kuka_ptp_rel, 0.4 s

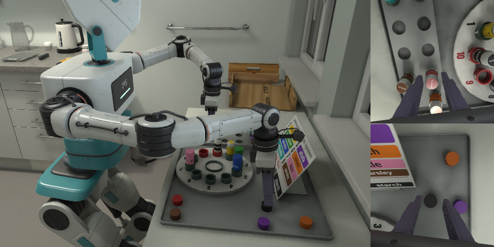R joints 94 24 -97 61 -90 81 -132, 631 -189 59, 15 -2 -99, -17 -99 0, 46. L joints 104 45 -105 109 -82 82 -118, 434 192 65, 0 0 -100, 0 -100 0, 41. Torso joints 256. Base. Camera 490 -912 642, -13 89 -44, 99 14 -1

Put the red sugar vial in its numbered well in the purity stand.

L: PTP_REL {A1 -0.06, A2 -0.05, A3 -0.02, A4 -0.04, A5 -0.05, A6 -0.03, A7 0.01}
L: GRIP(20.6)
